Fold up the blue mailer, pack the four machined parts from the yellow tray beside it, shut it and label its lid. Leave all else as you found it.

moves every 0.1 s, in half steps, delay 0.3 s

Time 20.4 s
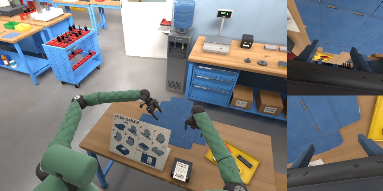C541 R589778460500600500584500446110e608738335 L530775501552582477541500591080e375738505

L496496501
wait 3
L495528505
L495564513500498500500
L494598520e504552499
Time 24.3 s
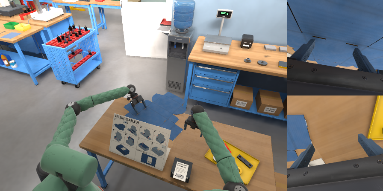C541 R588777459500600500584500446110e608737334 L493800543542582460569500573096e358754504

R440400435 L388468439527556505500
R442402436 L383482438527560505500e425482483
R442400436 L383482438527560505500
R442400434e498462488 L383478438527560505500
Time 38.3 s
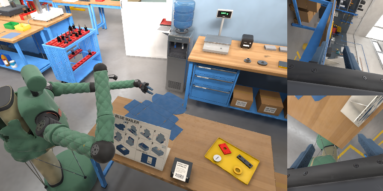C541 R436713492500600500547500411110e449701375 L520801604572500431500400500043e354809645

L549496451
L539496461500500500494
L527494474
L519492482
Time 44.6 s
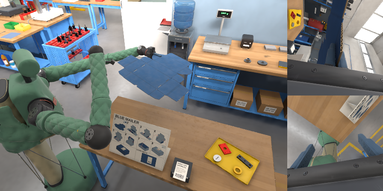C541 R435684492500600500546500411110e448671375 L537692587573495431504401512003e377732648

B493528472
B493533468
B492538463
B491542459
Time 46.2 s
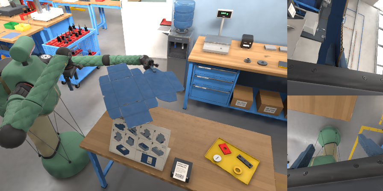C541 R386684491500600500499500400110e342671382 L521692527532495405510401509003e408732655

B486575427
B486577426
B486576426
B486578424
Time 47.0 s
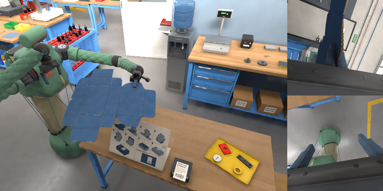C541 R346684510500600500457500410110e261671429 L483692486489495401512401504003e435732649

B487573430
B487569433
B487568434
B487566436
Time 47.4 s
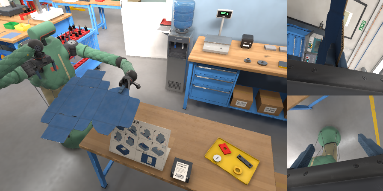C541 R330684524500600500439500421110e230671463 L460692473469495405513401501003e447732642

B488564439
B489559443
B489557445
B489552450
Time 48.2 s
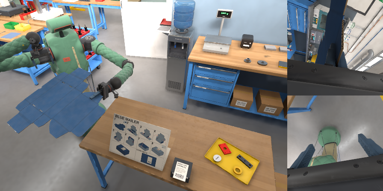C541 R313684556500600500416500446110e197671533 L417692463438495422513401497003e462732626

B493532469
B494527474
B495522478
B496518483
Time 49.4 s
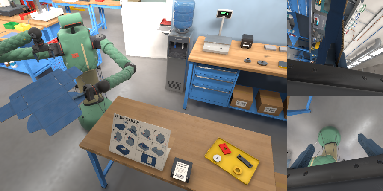C541 R307684575500600500407500464110e189671576 L391692463424495435512401494003e468732615

L544498534500498502500
L567498548500496502500
L577496556500496502500e544516544
L586496560e550510553
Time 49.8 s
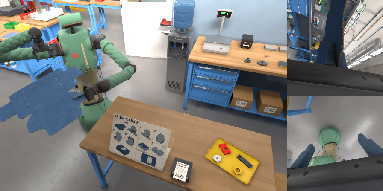C541 R307684575500600500407500464110e190671575 L392692464424495435512401494003e469733616

L588494562500496502500e545516552
L588496562e544518556
L588496562498496500500
R500498502 L590496561498496500500
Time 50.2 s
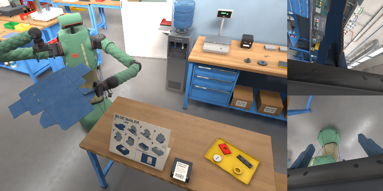C541 R308684575500600500407500464110e190671575 L408693475426495433512401494003e481734628

L588498562500496502500
L588496562500496502500e534514556
L590496563500496502500e534508558
L590494563498496502500
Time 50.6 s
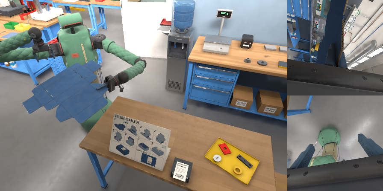C541 R307684575500600500407500464110e189671576 L426693487428495431512401495003e493736642

L588496562500494502500
L586498560
L586494560500496500500e523506554
L586498560500496500500e521506555
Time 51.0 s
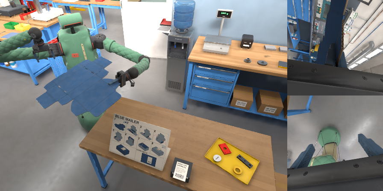C541 R308684575500600500407500464110e189671576 L445692499430494429513401495003e502738657

R502498500498498500497 L589496564498494502500e521504555
R522496487490492502500 L586498562498496502500
R547498472480484504493 L586502562500496500500
R578498453470474504500e574460462 L588512560500496500500
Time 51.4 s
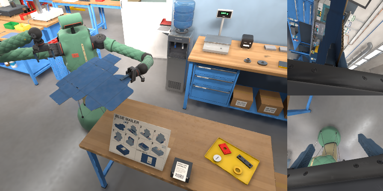C541 R308684575500600500407500464110e189671576 L464693512432495427512401495003e508738671

R598498441462466506495e583444467 L585524558500494502500e503534542
R605496436456464507500e593450465 L574542554e497548537
R607498433456462505494e594470460 L560562545500496502500e497546535
R608502431454460505500e594482458 L541580532e488558523
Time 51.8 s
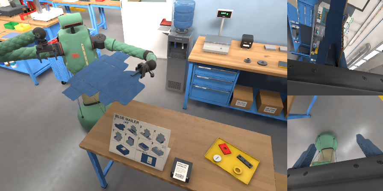C541 R317684569498599488411493454102e198667571 L482694524434495425512401496003e512739685

R607506433450458506493e588488462 L524592520e480572510
R607524445446454507500e583498465 L510602510
R605540462444452507494e573510467 L503598504
R597564484440450508500e565522466 L496602503
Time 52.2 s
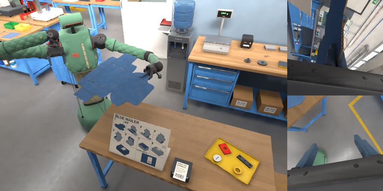C541 R340684555501591459427472438091e216658564 L496707533436495423513401496003e512748695

R579580506442450508494e553532469 L496598501e472566491
R561594528446452507500e545542468 L494602501
R547602541452456506495e545548468 L494602501
R537606552456460505500e547554468 L496602501
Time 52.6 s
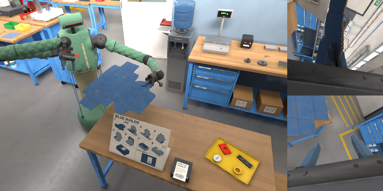C541 R362693546514569429452442434078e231658558 L498729535436495423513401496003e509761698

R534608554456462505495e550558467 L498600500e464564485
R532610557456462507500e556564466 L496598501e460566482
R532610557458462506495e559568468 L498594500e464554483
R530608559458462506500e561570469 L498574500
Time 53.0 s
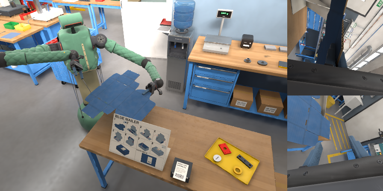C541 R374714553536543417475419447067e239666552 L498751535436495423513401496003e504772699

R530604557458462504495e564570475 L496550501
R528602556458464506500e563568477 L496522503
R526592548462466506500e543578481
R520574539472472504500e516590487 L498496502
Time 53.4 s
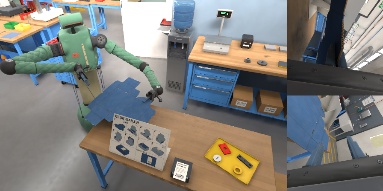C541 R381737564557520420491405470057e252679546 L498771535436495423513401496003e498783699

R514554530480480502500e498588490
R505526515488490500500e495552495
R501506506494496501497e498518498
hold
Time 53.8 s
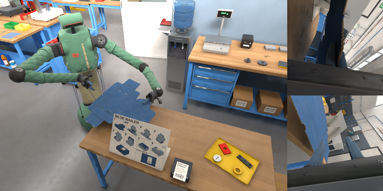C541 R387757574574503433500400495052e261695542 L498775535436495423513401496003e497784699

hold
hold
hold
hold
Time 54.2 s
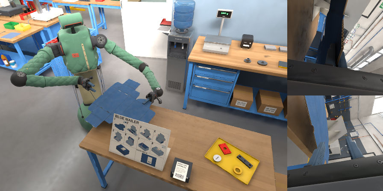C541 R388761576577500436501400501051e260701541 L497774535436495423513401496003e497784699

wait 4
R494498499 L494496501
hold
L494494501
hold
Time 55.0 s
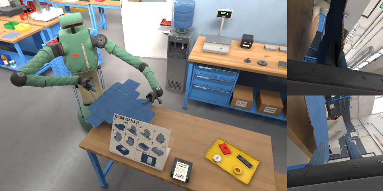C541 R388761576577500436501400500049e260701541 L497774535436495423513401496003e497784699

hold
R502516491503500495500
R509536482509500492497
R513552475510498490500e478580500 Le495504485
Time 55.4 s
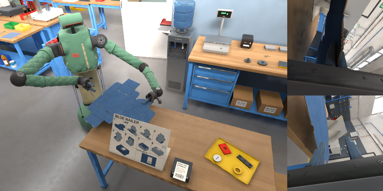C541 R388761576577500436501400500049e259701541 L497774535436495423513401496003e497784699

R514556471512498489496e472590504
R516558466512498489500e485576505
R524550467510498490494e504546501
R535534462e520526500
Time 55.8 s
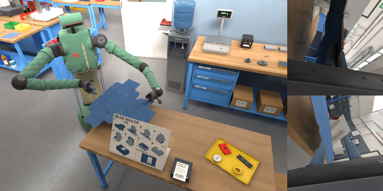C541 R390769572577500437495400495044e258710541 L497774535436495423513401496003e497784699

R543514463504500497497e528506496
R540502467e528498496
R530498476
R513496485
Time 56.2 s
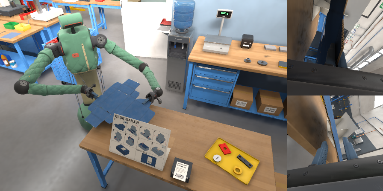C541 R397778563578499437490401489035e257721541 L497774535436495423513401496003e497784699

hold
R498496500
R498496502500498500465
hold
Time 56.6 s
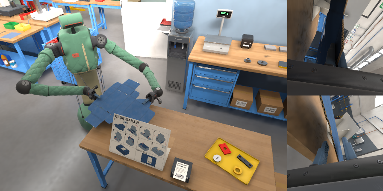C541 R402779559578499437489401488035e261721541 L497774535436495423513401496003e497784699

L498496500
hold
hold
hold
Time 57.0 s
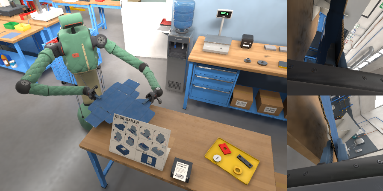C541 R402779559578499438489401488003e260721541 L497774535436495423513401496003e497784699

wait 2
R498502502498500500500 L498486500490500490500
R499508504 L496476501481502479500
R501518506496500503500 L495476503478504472500
R501526506495500505500e525514501 L493482507477502468500
R504536509493500506500e531516500 L491486514472502461500
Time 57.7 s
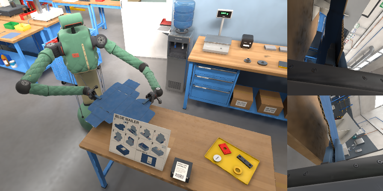C541 R402779559578499438489401488003e261721541 L497774535436495424510401498003e497784698

R506540511493500506500e533524501 L488488523469500457500
R508546511493500507500e533526501 L482490532466498452500
R508548511493500507500e531534504 L475490540463496448500
R511546512491500508500e518552507 L467492548461494447500
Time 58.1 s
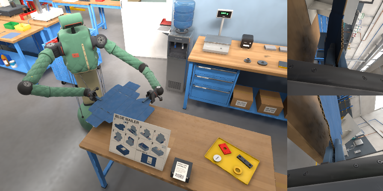C541 R403785560578499438492401492003e264723541 L497770536433497426487402516003e496785697

R512546510493500506500e508568511 L460494553461494451500
R512542508495502503500e510562510 L450494557461496451500
R512536508e520544508 L444492556461500451500
R509528504 L440490555462500453500
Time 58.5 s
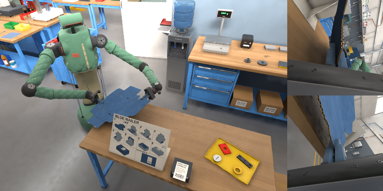C541 R404796563579500439498400498003e268730542 L494769544435502424453421538003e496787706

R507520503 L434488556464502452500
R504510501500500500500 L428486556464502452500e480528543
L424484556461502451500e478526543
R500498500 L422492557461502449500
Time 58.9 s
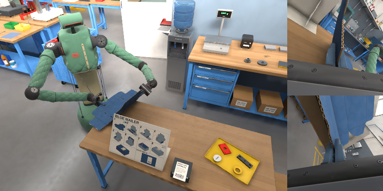C541 R406804564579500439500400500003e269740543 L484768555438503422429456555003e493792719

L420500559461502449500
L424514556461502451500
L425522554461502449500
L428532549461500449500e444548538
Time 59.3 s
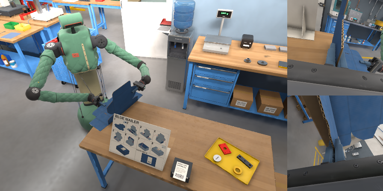C541 R406806565579500439500400500003e270741544 L470765567439503421421501561003e488797731

L434540546461500451500
R500498500500500500500 L437548543463500450500
L446550537466500454500
L459544527472500463500
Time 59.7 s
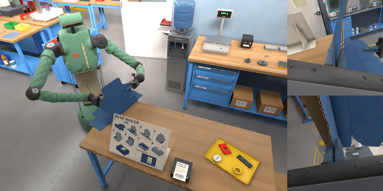C541 R406806565579500438500400500003e270741544 L456770578441503420430547554003e478807742

L471532518482500473500
L482520510491502486500
R500496500503502504500 L490506502502502498500
R502492500511502514500 L506484489516502517500
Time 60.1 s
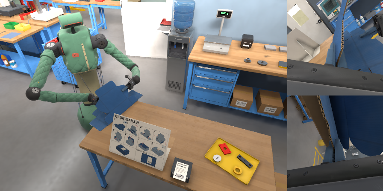C541 R406806565579500439500400500003e270741544 L446779586442501419450578537003e463817750

R502486498522502528500e506438489 L520462478528500535500e559464472
R504482497531500541500e501422485 L536450468536500548500e574452460
R504478497537500550500e496418489 L547444462542500555500e578444453
R506478499541500553500e512400489 L554448456542500557500e575444448
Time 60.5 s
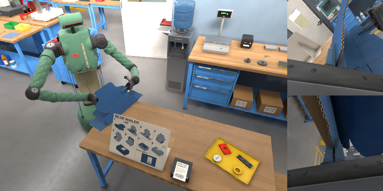C541 R406805564579505439504400497003e269739543 L445780586441502419452580536003e462818750

R505480497541500551500e539372492 L554458454540498555500e565450448
R507482496539500551500e559356498 L558466453542498555500e557454448
R507484496537500550500e567360507 L558476455539498553500e547458450
R507486496536500548500e575364515 L560484453539498551500e543460448
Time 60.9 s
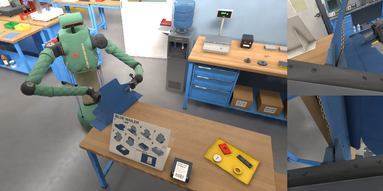C541 R407802563571543444534410474003e269722541 L455771578441503419429546554003e477807743

R507490494534500546500e571390520 L556494456539498549500
R509490492534500544500e556444515 L554504456538498547500
R511492492534500546500e540498504 L554510456538496545500
R511496492536502548500e549524502 L549516459535496542500
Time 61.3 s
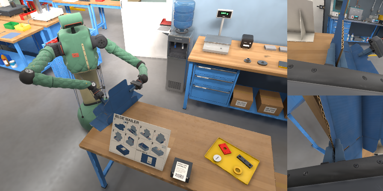C541 R409799562551577460560436453003e281694542 L468765568441503419419502559003e488797734

R513498491538502547500e564528505 L540516465532498536500
R513500493533500542500 L521510481519500523500
R509502496527500531500 L503502495
R504502501514500518500
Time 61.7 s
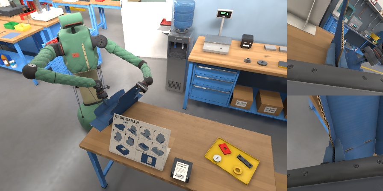C541 R412797560522596482576472441003e289688543 L480767559441504419424462553003e493791726

L493496504502500502500
hold
L494498501
R498502502 L498496500500500502500
